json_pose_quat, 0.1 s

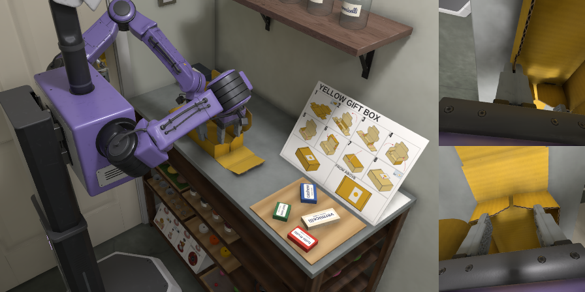R 500 -80 72, 0 9 -100, -100 -2 0, 63. L 432 -14 59, 2 -26 -97, 100 2 1, 2. Base. Camera -228 -1040 980, 46 64 -62, 82 -58 1
{"right": {"position": [0.500, -0.080, 0.072], "rotation": [0.030, -0.714, 0.698, 0.031], "gripper": 0.063}, "left": {"position": [0.432, -0.014, 0.059], "rotation": [0.098, 0.693, 0.709, -0.088], "gripper": 0.002}, "base": [0.000, 0.000, 0.000]}

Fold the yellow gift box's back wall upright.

{"right": {"position": [0.503, -0.082, 0.062], "gripper": 0.056}, "left": {"position": [0.431, -0.014, 0.048], "rotation": [0.093, 0.694, 0.708, -0.091], "gripper": 0.000}, "base": [0.000, 0.000, 0.001]}
